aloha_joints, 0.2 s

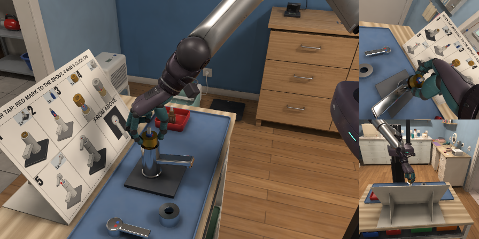R joints 43 57 53 102 87 -20 -130, 605 15 141, 0 0 -100, 96 29 0, 38, tips 15 19 124, 24 71 125, 7 73 126, -10 41 66, -22 39 59. Torso joints 817. Base. Camera 478 631 614, 7 -83 -56, -100 -8 0
[0.742, 0.994, 0.919, 1.781, 1.523, -0.357, -2.275, 0.40, 0.015, 0.019, 0.124, 0.024, 0.071, 0.125, 0.007, 0.073, 0.126, -0.010, 0.041, 0.066, -0.022, 0.039, 0.059, 0.817, 0.000, 0.000, 0.000]

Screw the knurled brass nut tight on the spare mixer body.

[0.693, 0.990, 0.930, 1.816, 1.275, -0.546, -1.776, 0.22, 0.016, 0.032, 0.122, 0.023, 0.067, 0.124, 0.006, 0.065, 0.124, -0.010, 0.041, 0.064, -0.021, 0.039, 0.057, 0.817, 0.000, 0.000, 0.000]
